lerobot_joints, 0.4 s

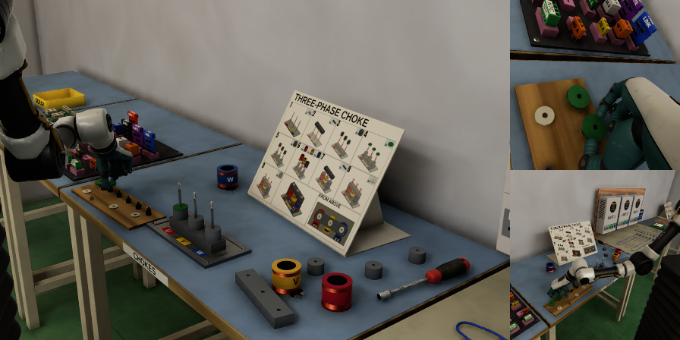R joints 25 4 62 -6 -51 16, 581 -289 19, -1 0 -100, 97 -25 -1, 15, tips 17 25 106, 18 67 108, 6 44 66, -10 41 60, -22 40 54. Torso joints 447. Base. Camera -1042 -489 663, 93 -10 -35, -11 -99 -1
{"j1.pos": 25.1, "j2.pos": 3.8, "j3.pos": 61.7, "j4.pos": -6.3, "j5.pos": -51.2, "j6.pos": 16.3, "grip.pos": 16, "thumb_x.pos": 16.7, "thumb_y.pos": 24.9, "thumb_z.pos": 106.4, "index_x.pos": 17.7, "index_y.pos": 67.0, "index_z.pos": 107.8, "middle_x.pos": 6.5, "middle_y.pos": 43.7, "middle_z.pos": 66.3, "ring_x.pos": -10.0, "ring_y.pos": 40.8, "ring_z.pos": 59.8, "little_x.pos": -21.6, "little_y.pos": 40.4, "little_z.pos": 53.9, "t1.pos": 446.5, "forward.pos": 0.0, "left.pos": 0.0, "turn_left.pos": 0.0}

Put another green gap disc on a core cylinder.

{"j1.pos": 24.7, "j2.pos": 4.1, "j3.pos": 66.4, "j4.pos": -5.6, "j5.pos": -55.5, "j6.pos": 15.6, "grip.pos": 13, "thumb_x.pos": 16.5, "thumb_y.pos": 25.8, "thumb_z.pos": 105.4, "index_x.pos": 17.8, "index_y.pos": 63.1, "index_z.pos": 106.5, "middle_x.pos": 6.5, "middle_y.pos": 43.7, "middle_z.pos": 66.8, "ring_x.pos": -10.2, "ring_y.pos": 40.6, "ring_z.pos": 60.3, "little_x.pos": -21.2, "little_y.pos": 40.1, "little_z.pos": 54.2, "t1.pos": 446.5, "forward.pos": 0.1, "left.pos": 0.0, "turn_left.pos": 0.0}
